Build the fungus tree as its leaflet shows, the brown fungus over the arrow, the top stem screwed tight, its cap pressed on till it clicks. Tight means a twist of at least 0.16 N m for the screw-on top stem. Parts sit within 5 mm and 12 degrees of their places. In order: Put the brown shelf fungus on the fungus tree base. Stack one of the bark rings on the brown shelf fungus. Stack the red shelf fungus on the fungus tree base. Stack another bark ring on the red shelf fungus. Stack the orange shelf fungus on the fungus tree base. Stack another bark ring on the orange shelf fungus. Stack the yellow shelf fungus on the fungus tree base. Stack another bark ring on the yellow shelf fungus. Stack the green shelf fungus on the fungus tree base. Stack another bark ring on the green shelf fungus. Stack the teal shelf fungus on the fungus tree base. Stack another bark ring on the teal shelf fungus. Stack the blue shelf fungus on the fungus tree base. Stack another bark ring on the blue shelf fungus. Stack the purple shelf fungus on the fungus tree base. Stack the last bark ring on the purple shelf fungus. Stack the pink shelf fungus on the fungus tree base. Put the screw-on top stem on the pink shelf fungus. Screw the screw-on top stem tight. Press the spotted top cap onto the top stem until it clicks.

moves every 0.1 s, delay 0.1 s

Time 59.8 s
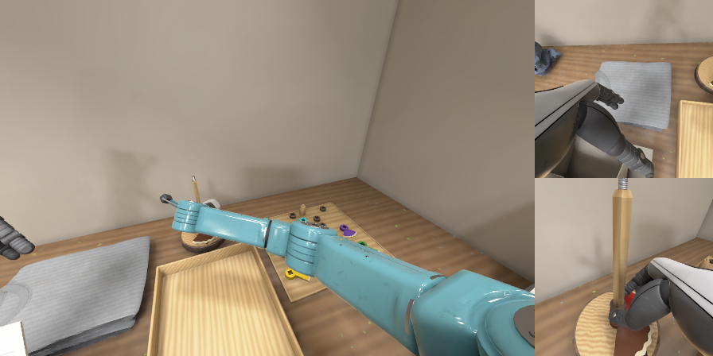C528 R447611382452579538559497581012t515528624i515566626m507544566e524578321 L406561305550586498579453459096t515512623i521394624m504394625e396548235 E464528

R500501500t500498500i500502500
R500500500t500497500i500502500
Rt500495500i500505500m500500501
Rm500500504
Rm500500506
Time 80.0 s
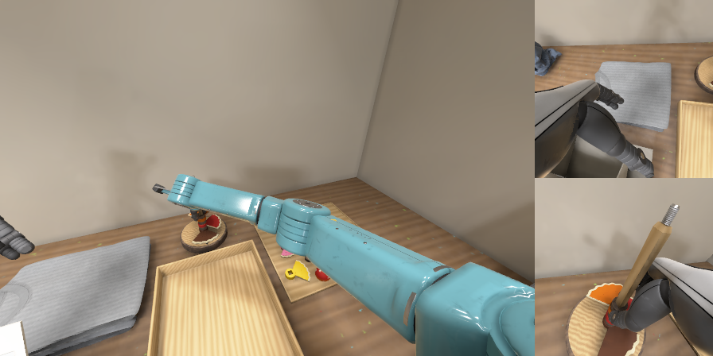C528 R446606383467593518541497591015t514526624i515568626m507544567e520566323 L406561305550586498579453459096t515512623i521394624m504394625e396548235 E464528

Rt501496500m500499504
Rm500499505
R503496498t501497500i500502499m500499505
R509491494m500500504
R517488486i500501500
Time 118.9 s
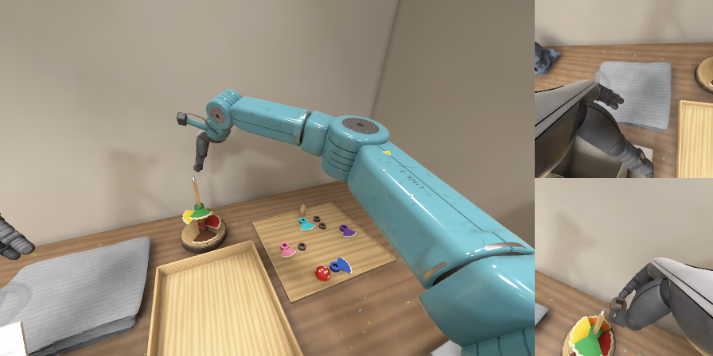C528 R450562385464593491470498595012t515528624i515566625m507544566e538529331 L405561305550586498579453459096t515512623i521394624m504394625e396548235 E464528

R494512497
R498514499
R500513500
R500512500
R500512500
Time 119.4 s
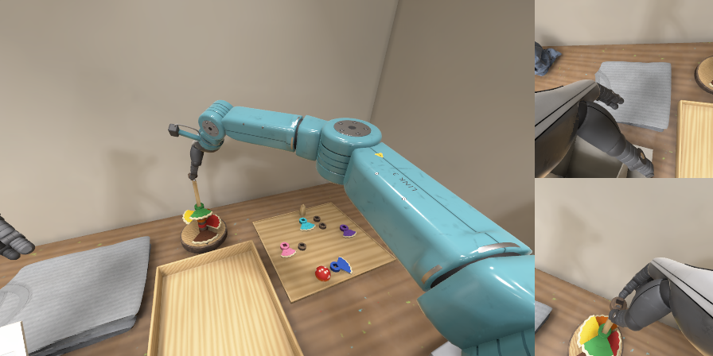C528 R446568383464593491471498596012t515528624i515566625m507544566e537531331 L406561305550586498579453459096t515512623i521394624m504394625e396548235 E464528

R500513500
R500517500
R500522500
R500531500
R500538500
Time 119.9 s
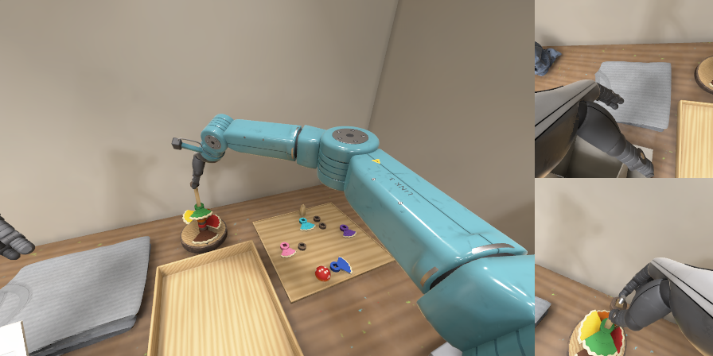C528 R446576383463593491471498596012t515528624i515566625m507544566e537535332 L405561305550586498579453459096t515512623i521394624m504394625e396548235 E464528

R500536500e500513501
R500529500i501497500
R500520500t500501500i500499500
R500514500t500499500i500501500
Ri500501500
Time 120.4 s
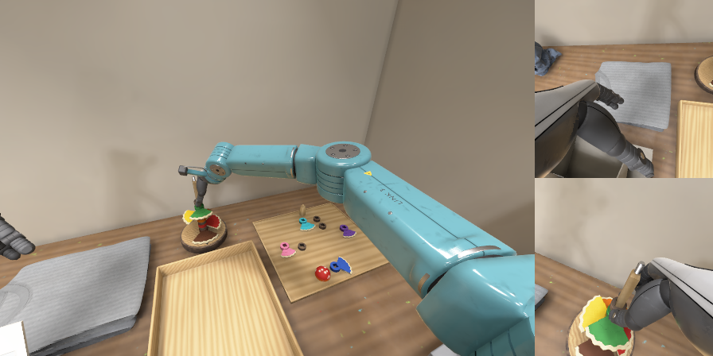C528 R446592383464593491471498596012t515528624i515567625m507544566e537542333 L405561305550586498579453459096t515512623i521394624m504394625e396548235 E464528

Rt500498500i500502500
R500500500t500497500i500503500
Rt500496500i500504500
Rt500496500m500500503
Rm500500505
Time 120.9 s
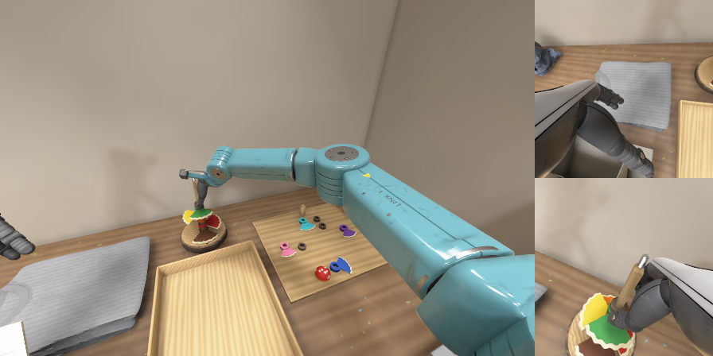C528 R446594383463593491471498596018t515524624i515570625m507544566e537542333 L405561305550586498579453459096t515512623i521394624m504394625e396548235 E464528

R501499500t501497500i500502500m500500506
R507494502
R516488505500501500500m499500503
R529483508t500499500
R541483509500503500500
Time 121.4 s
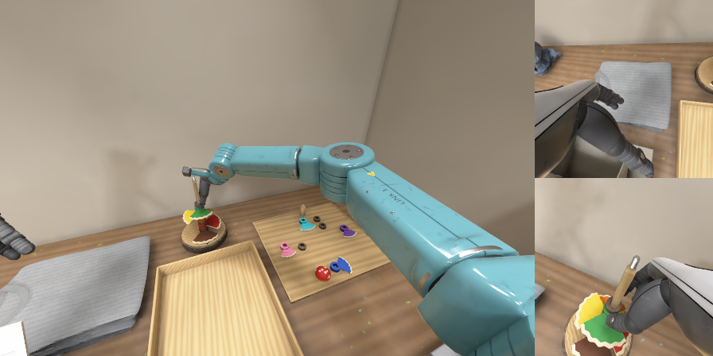C528 R450592384463593492471497596023t515521624i515573625m507544573e540541333 L405561305550586498579453459096t515512623i521394624m504394625e396548235 E464528

R554491509500512500500e545490502
R562500508500523500500e547492499
R565510505500531500500e542497497
R565517502499536500500
R565520500499539500500
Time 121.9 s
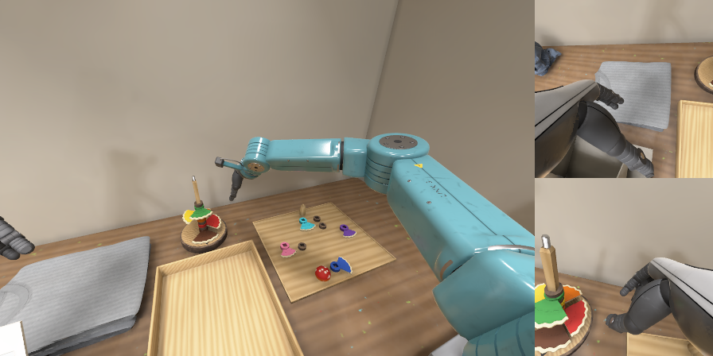C528 R478589389462593503500497600023t515520624i515573625m506544574e563537333 L406561305550586498578453459096t515512623i521394624m504394625e396548235 E464528

R564521500500540499500
R563521500500540499500
R563522501500539499500e512506497
R563523501499539499500e508506498
R562523503500538499500e507508498
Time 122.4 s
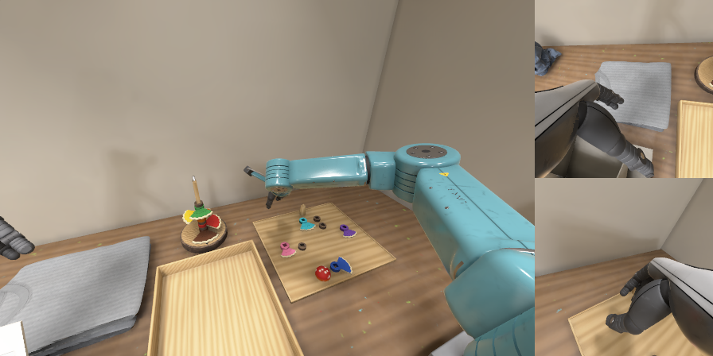C528 R512599390472592527565498576023t515520624i515573625m506544574e575541331 L406561305550586498578453459096t515512623i521394624m504394625e396548235 E464528

R557527505500531499500e507510498
R549530507500521499500
R532527508499511500500
R516521508
R505511505
